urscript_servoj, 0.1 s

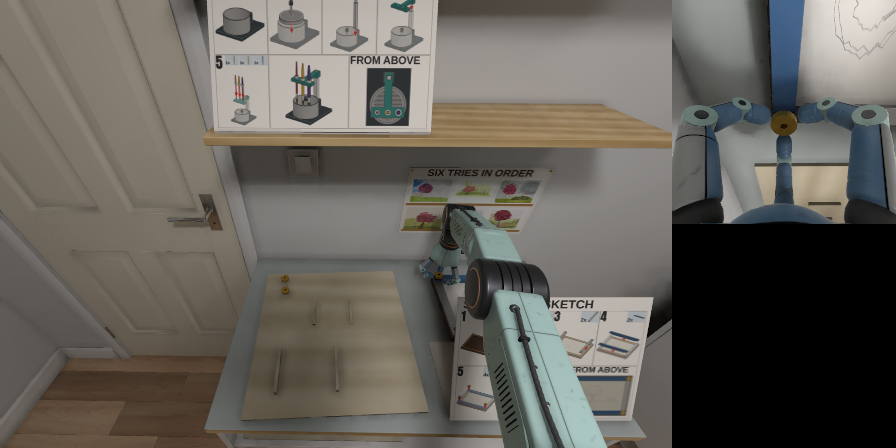R joints 10 74 33 1 67 -162, 686 -125 40, 1 0 -100, -88 48 -1, 33, tips 0 -24 132, 22 12 133, -21 12 133. Torso joints 307. Base. Camera 56 211 771, 78 1 -63, 1 -100 0
servoj([0.1767, 1.2892, 0.5771, 0.0178, 1.1752, -2.8282])
rq_move(196)
set_thumb([0.000, -0.024, 0.132])
set_index([0.022, 0.012, 0.133])
set_middle([-0.021, 0.012, 0.133])
set_torso([0.307])
set_base([0.000, 0.000, 0.0000])

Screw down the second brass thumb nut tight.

servoj([0.1749, 1.2879, 0.5801, 0.0123, 1.1725, -2.8674])
set_middle([-0.021, 0.012, 0.132])
